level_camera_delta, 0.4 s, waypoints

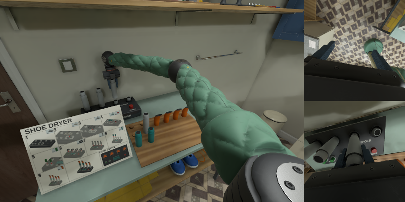R -283 440 877, 0 100 0, 90 0 44, 40. L -831 125 -111, 0 100 0, 81 0 58, 110. Base. Head -35 33. Camera 664, 0 54 84, 100 -1 0

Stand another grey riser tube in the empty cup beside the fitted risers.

R499508500500500500489 L499501500 B500500500 E500500
